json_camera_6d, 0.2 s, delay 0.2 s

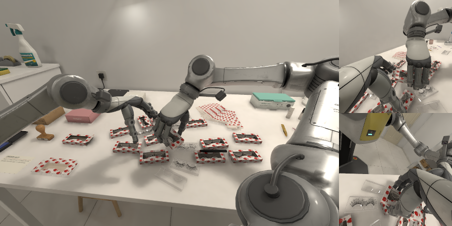R 12 82 477, -6 81 58, -78 32 -54, 48, tips 13 18 134, 25 81 135, 6 82 135, -11 82 131. L -77 44 472, 47 79 40, -40 59 -70, 104, tips 9 10 133, 25 -112 135, 6 -113 135, -11 -113 131. Camera 1190, 0 -86 -51
{"right": {"position": [0.012, 0.082, 0.477], "rotation": [0.623, 0.489, -0.610, -0.779, 0.324, -0.536], "gripper": 0.048, "thumb": [0.013, 0.018, 0.134], "index": [0.025, 0.081, 0.135], "middle": [0.006, 0.082, 0.135], "ring": [-0.011, 0.082, 0.131]}, "left": {"position": [-0.077, 0.044, 0.472], "rotation": [0.789, -0.173, -0.590, -0.396, 0.591, -0.703], "gripper": 0.104, "thumb": [0.009, 0.010, 0.133], "index": [0.025, -0.112, 0.135], "middle": [0.006, -0.113, 0.135], "ring": [-0.011, -0.113, 0.131]}}

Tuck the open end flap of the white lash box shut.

{"right": {"position": [0.011, 0.082, 0.477], "rotation": [0.623, 0.489, -0.610, -0.779, 0.324, -0.536], "gripper": 0.033, "thumb": [0.014, 0.026, 0.133], "index": [0.024, 0.077, 0.135], "middle": [0.006, 0.079, 0.135], "ring": [-0.011, 0.080, 0.132]}, "left": {"position": [-0.080, 0.061, 0.489], "rotation": [0.789, -0.173, -0.589, -0.395, 0.591, -0.703], "gripper": 0.104, "thumb": [0.009, 0.010, 0.133], "index": [0.025, -0.112, 0.135], "middle": [0.006, -0.113, 0.135], "ring": [-0.011, -0.113, 0.131]}}
